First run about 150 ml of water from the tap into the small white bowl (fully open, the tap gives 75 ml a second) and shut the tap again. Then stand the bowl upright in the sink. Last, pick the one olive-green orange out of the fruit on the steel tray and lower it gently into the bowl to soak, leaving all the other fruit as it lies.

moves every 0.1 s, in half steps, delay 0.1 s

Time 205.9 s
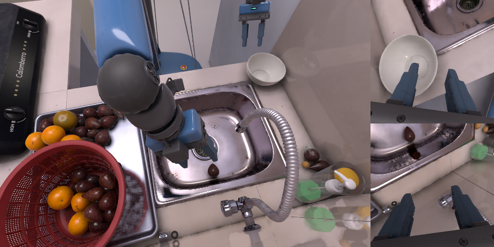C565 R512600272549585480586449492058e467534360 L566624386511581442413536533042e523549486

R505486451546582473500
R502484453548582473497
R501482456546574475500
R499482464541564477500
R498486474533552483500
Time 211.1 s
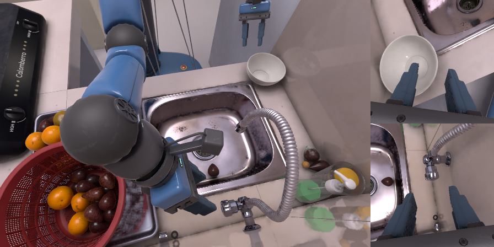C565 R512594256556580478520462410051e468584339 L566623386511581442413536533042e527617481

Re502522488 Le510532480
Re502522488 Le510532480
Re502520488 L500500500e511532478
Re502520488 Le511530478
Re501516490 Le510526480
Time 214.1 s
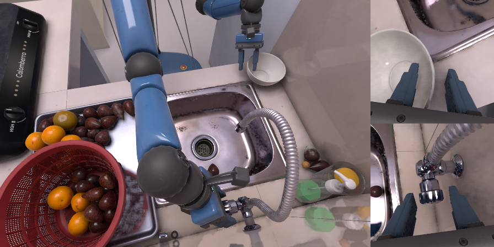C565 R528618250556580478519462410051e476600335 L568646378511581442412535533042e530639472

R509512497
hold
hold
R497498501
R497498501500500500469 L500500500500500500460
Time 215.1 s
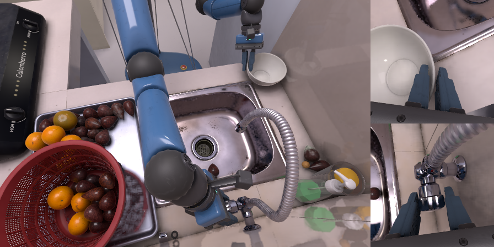C565 R529620249556580478519462410032e477600335 L568646377511581442412535533014e530639473

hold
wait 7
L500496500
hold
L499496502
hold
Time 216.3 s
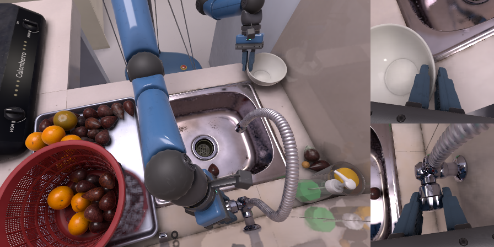C565 R529620249556580478519462410032e477600335 L568646377511581442412535533014e530639472

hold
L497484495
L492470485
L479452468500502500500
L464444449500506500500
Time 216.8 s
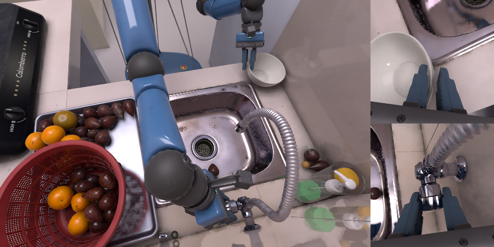C565 R529620249556580478519462410032e477600335 L567642375511581442412535533018e531638470

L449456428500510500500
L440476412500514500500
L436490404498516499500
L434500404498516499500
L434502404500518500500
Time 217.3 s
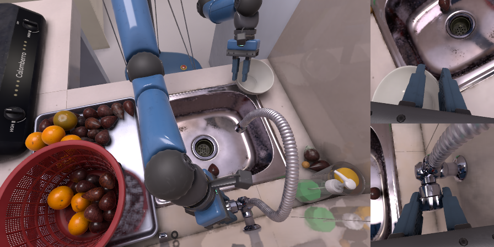C565 R529620249556580478519462410032e477600335 L551634352504581441417535543024e530630453

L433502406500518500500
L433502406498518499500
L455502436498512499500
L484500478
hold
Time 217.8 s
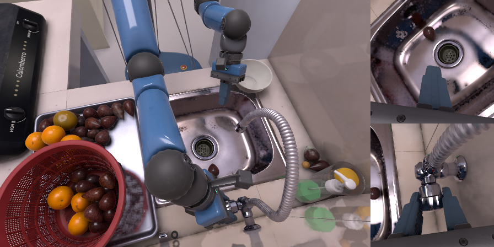C565 R529620249556580478519462410032e477600335 L536634330497581441424536554000e526618438

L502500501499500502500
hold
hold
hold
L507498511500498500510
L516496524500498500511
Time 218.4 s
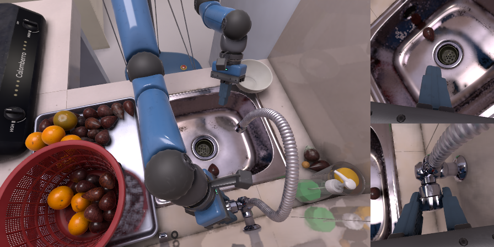C565 R529620249556580478519462410032e477600335 L536634330496581441423535554000e526618437

L526494544500496500500
L536492566500494500522
L543490585500492500500
L545488598500492500510
L540488607502492501500
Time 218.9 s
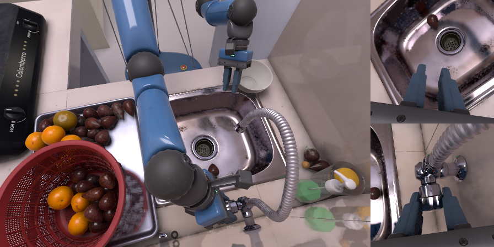C565 R529620249556580478519462410032e477600335 L546632348500580441420536549029e529628450

L532488606502492501507
L524488598500494500500
L516490583501494498503
L509494557
L506496535502498501500
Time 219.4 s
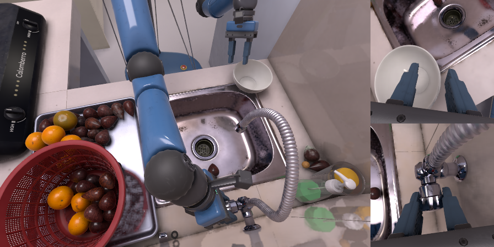C565 R529620249556580478519462410032e477600335 L552629372503580440418536544042e529635463

L503498516
hold
hold
hold
hold
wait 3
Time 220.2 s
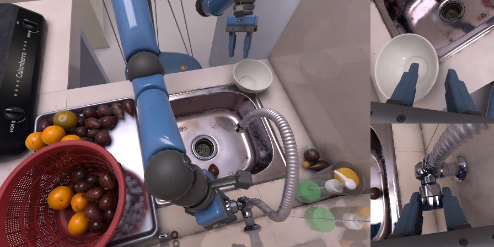C565 R529620249556580478519462410032e477600335 L553628377504581441417535543042e530636465

L495510496
L492524491
L494542486
L498554480
L505554478
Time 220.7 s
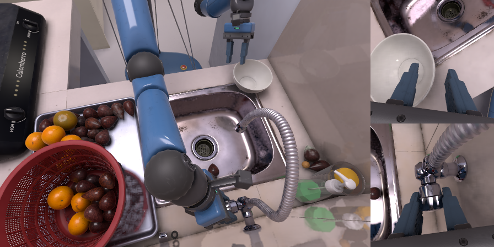C565 R529620249556580478519462410032e477600335 L552635374504581441417535544042e528637467

L508548482
L507536485
L505524489
L502512494
hold
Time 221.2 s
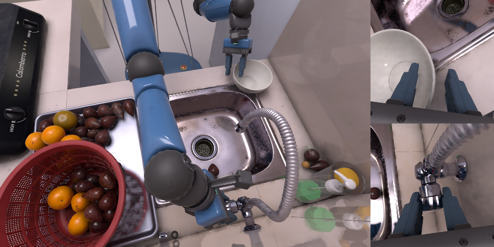C565 R529620249556580478519462410032e477600335 L553646370504581441417535543042e527639469

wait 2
L500500500500500500460
L500500500500500500460
L500498500500500500460
hold
L500500500500500500463
hold
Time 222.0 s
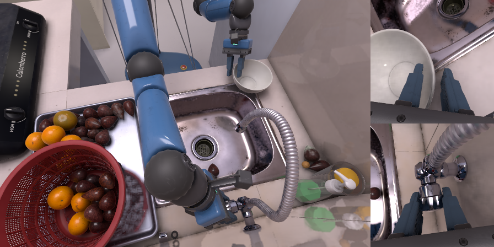C565 R529620249556580478519462410032e477600335 L553646370504581441417535543022e527639469

hold
hold
hold
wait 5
L500494500
hold
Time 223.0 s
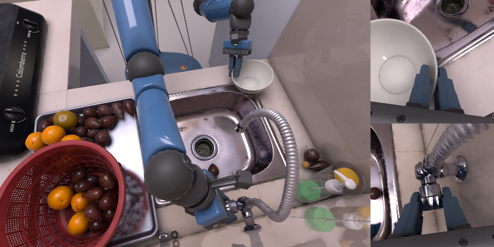C565 R529620249556580478519462410032e477600335 L553646370503581442417535544013e527638469

hold
hold
L497484495
L493468487
L482452469499502497500
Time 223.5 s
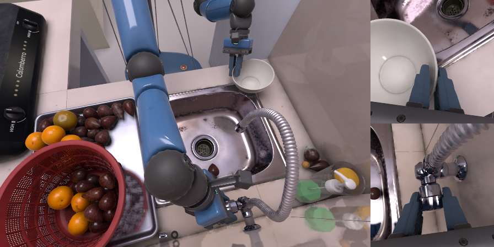C565 R529620249556580478519462410032e477600335 L553644369503581441417535543013e527638468

L472442449499504497500
L459454424499508497500
L450476407499512497500
L446492399498514499500
L444496399498514499500
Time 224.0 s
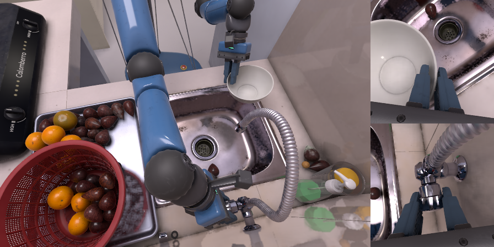C565 R529620249556580478519462410032e477600335 L541634346498581442421535551013e527627448

L444498399497514497500
L446500399497514497500
L446500399498514499500
L447498402498512499500
L454498414496510499500
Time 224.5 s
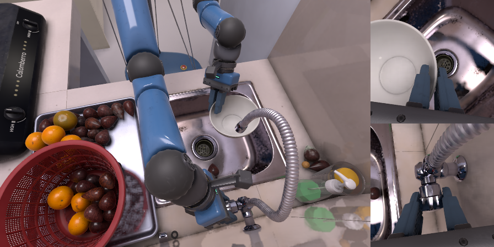C565 R529620249556580478519462410032e477600335 L527635321491581443428535560013e524613433

L459498424496510499500
L468498442498508499500
L479496460499506497500
L488498477
hold
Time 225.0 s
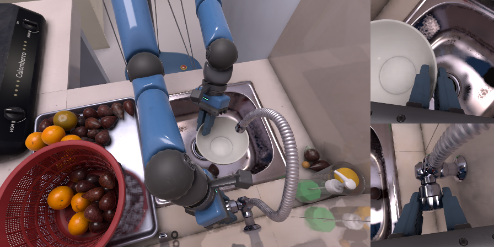C565 R529620249556580478519462410032e477600335 L518635304487581443433535566013e521589418

hold
hold
hold
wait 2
L501500498
hold
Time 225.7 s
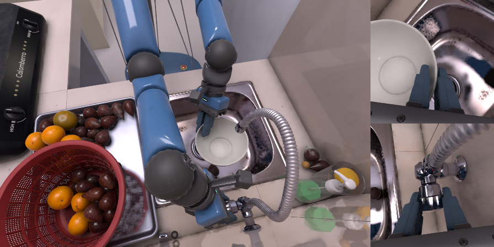C565 R529620249556580478519462410032e477600335 L518635304487581443433535565013e520587417

hold
R500500500498500499500
R500498500489500496500
R501498498477500495500
R501498496461500492500
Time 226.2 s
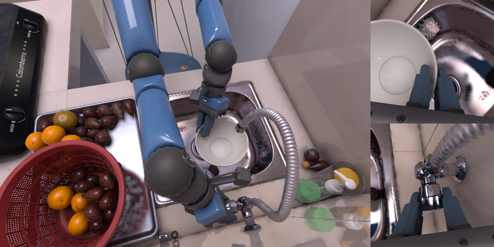C565 R529620249556578474519457412032e477602336 L518635303487581443433535565013e520586417

R501496496445500487500
R502496494437500487500
R501494496435500486500
R501494496433500485500
R501494498433500485500
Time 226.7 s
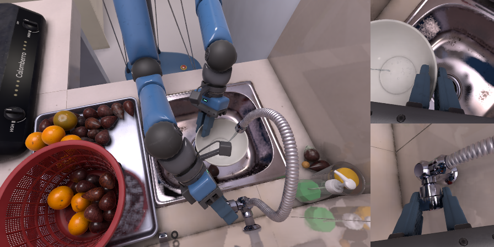C565 R529618247565542436510413453032e472625356 L518635304487581443433535565013e520586417

R500494500439500487500
R499496502449500490500
R499498502463500492500
R499500502475500494500
R499502502486500498500
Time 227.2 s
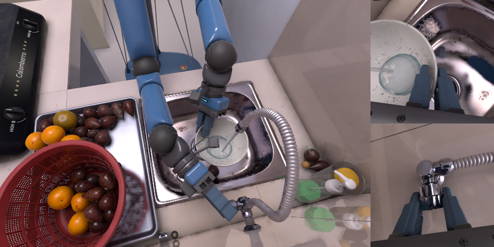C565 R529617247567508426502400491032e469632365 L518635304487581443433535565013e520586417

hold
L500498500
R501502503
hold
hold
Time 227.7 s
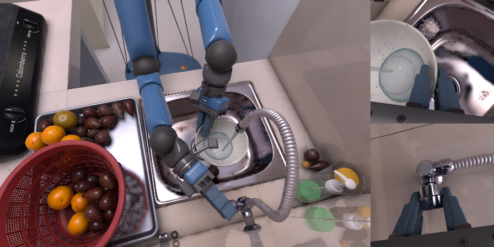C565 R529617247567504426501400495032e469632365 L518635304487581443433535566013e520586417

L500496500496500499500
hold
hold
hold
R499504502
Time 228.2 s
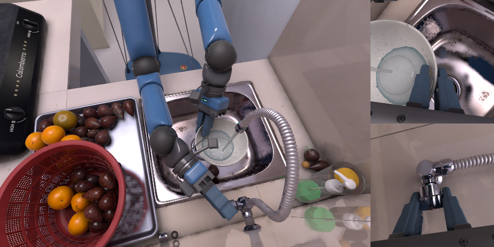C565 R529617247567504426501400495032e469632365 L518635304487581442433536565013e520588417

hold
hold
hold
hold
R501504503
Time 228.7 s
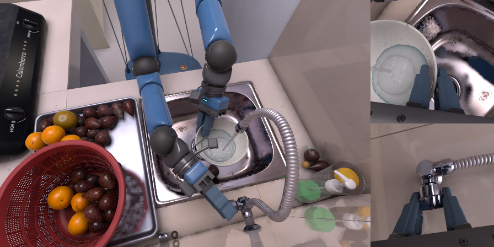C565 R529617247567504426501400495032e469632365 L518635304487581442433536565013e520588417

R501504503510500503500
R501506504522500505500
R501508504535500509500
R501508504547500511500
R501510504558500514500
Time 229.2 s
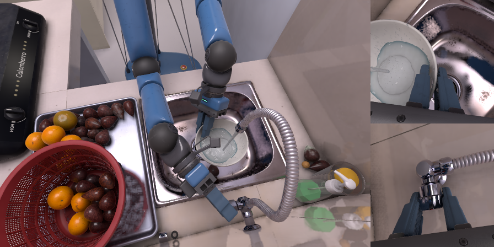C565 R529617247566521428505403477032e470631363 L518635304487581442433535565013e520588417

R501510504565500514500
R500510506567498515500
R500510506569498515500
R500508508565498514500
R500506506559500512500
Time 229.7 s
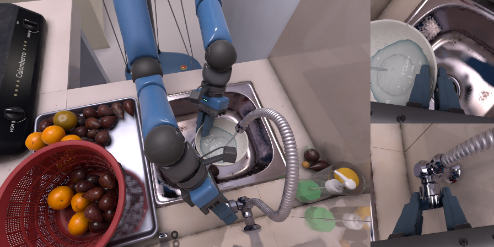C565 R529619248560566455516435426032e474616347 L518635304487581442433536565013e520588417

R500506506550500509500
R500504506537500508500
R501502504525500506500
R501502503514500502500
hold
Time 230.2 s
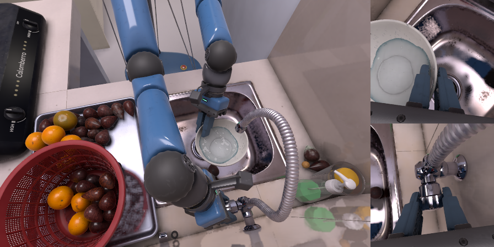C565 R529620249555581480520464409033e477599334 L518635304487581442433535565013e520587417

hold
hold
R501500503506500502518
hold
hold
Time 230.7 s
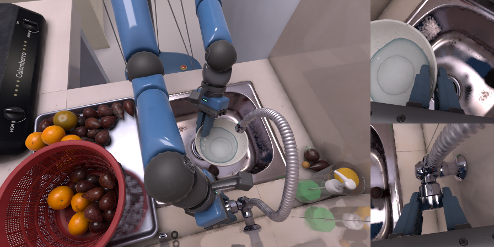C565 R529620249555581480520464409033e477599334 L518635304487581442433535565013e520587417

hold
hold
hold
L505498504498498499500
R497498501 L510502509500494500500
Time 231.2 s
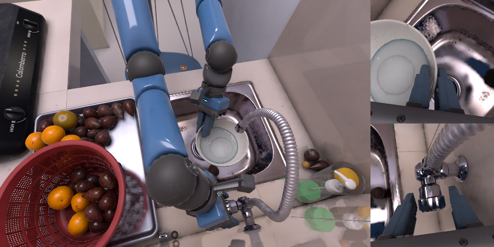C565 R529621249554582482520466408051e477597334 L518636304487581442432535565013e521588418

L521512519501488503500
L536520532502482507500
R497492503 L551532545503474511500
R490480505 L559540552504468514500
R474462509501502498500 L555554553505470512500
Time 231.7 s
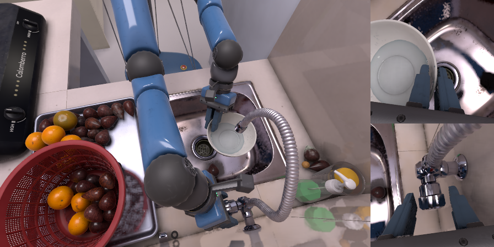C565 R528620250554582482520467408051e477597334 L528642312491582443420527553013e523600423

R453442515499504497500 L545566543503476509500
R432446523494508498500 L529574528501484504500
R417468537488516498500 L513576512500492500500
R411484550482524497500 L505578506
R409492564480528496500 L501576503
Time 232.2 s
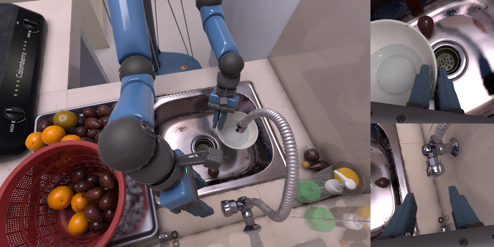C565 R509608258553578468507458410051e468610340 L536665320494583445410519539013e527611431

R411494577481528494500 L501572503
R416494587483528493500 L500556500
R419494590485528493503 L501540498
R414496586490532493500 L501526498
R407502582495538490506 L500518500500500500525
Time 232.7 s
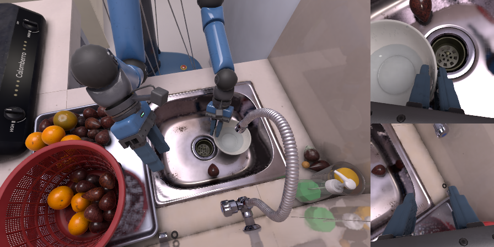C565 R488607278546569444483445418051e460628357 L537680320494583445410519539013e527606428

R401506574500542487500 L500506500
R396512566505546485505 L499500502
R390520558510552482500 L498490506
R388526551512554481506 L499474510
R392530544513552479500 L499454516
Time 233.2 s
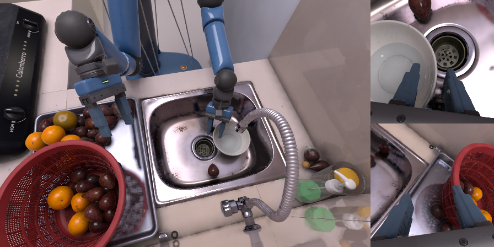C565 R456611298525566429438455436068e450640381 L536679321494583445410519539038e527609430

R394532538514552477506 L502436521
R391536539516556476500 L508418528
R388538544517560474507 L516406534500500500509
R389540553515562473500 L527406546500498500500
R395538559513562473504 L536414559502496501531
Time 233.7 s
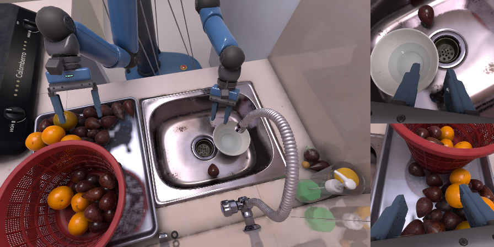C565 R426621310504572431405482475081e446643392 L540656330494583444410520538038e527620440

R413534557510554476500 L541436578502494501500
R430528549506546481500 L545460592500492500540
R451520537504534487500 L543480591500490500530
R471512525502520492500 L536488578502492501521
R486506512503510497500 L526492556502494501500
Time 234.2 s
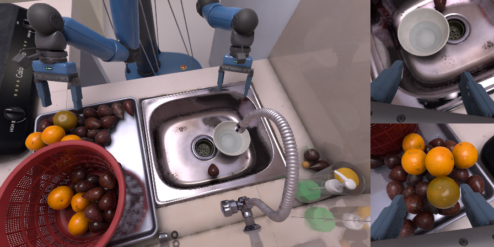C565 R410627322493576435401499510085e446644399 L550645352498583444407519532093e529629452

L517496533
R501500498500500500500 L508500515500498500500
hold
hold
hold
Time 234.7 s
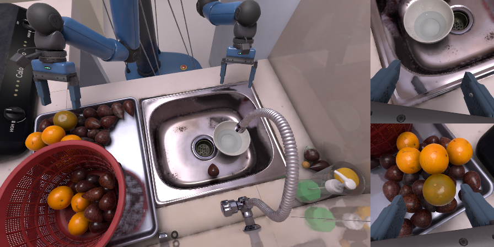C565 R409628323491577436401500513085e446644399 L553645358499583444406519530094e530633458

R493508496
R487518489500502500500
R485532481500504500500
R485546474 L500498500
R491548476500502500500
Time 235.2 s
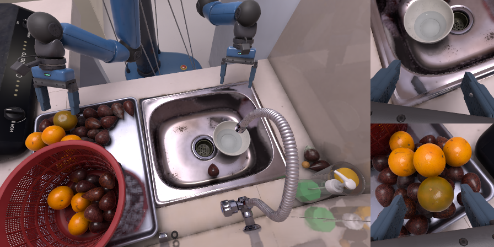C565 R406633319491577436401500515085e447644400 L553645358499583444407519530094e530633458

R495542482
R498534487
R499526491
R499512496
hold
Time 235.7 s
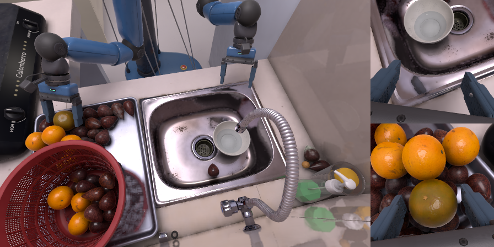C565 R405643315490577437401500515085e450645403 L553644358499583444407519530094e530633458

hold
hold
R500500500
R500500500500500500497
hold
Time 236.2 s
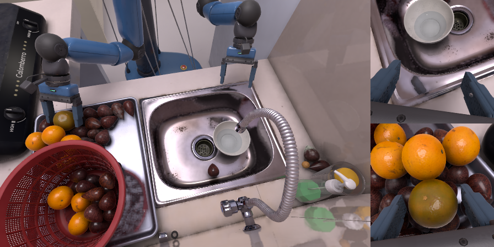C565 R405643315490577437401500515085e450645404 L553644358499583444407519530094e530633458

hold
hold
R500498500500500500497
hold
R500500500500500500497
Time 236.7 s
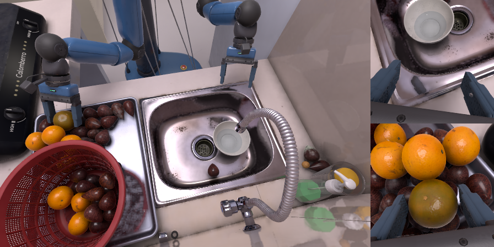C565 R405643315490577437401500515079e450645403 L553644358499583444407519530094e530633458

hold
R500500500500500500497
hold
R500500500500500500497
hold
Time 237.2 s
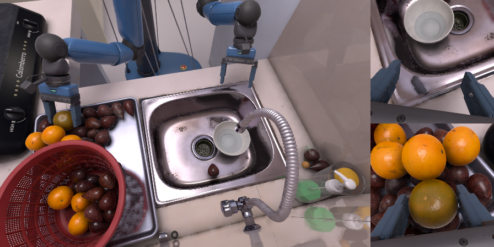C565 R405643315490577437401500515069e450645403 L553644358499583444407519530094e530633458

R500498500500500500497
hold
R500498500500500500497
hold
hold
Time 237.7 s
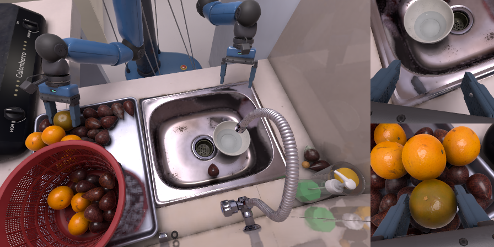C565 R405643315490577437401500515067e450645403 L553644358499583444407519530094e530633458

hold
R499498502500500500497
R499496502
R500486500
R499470502
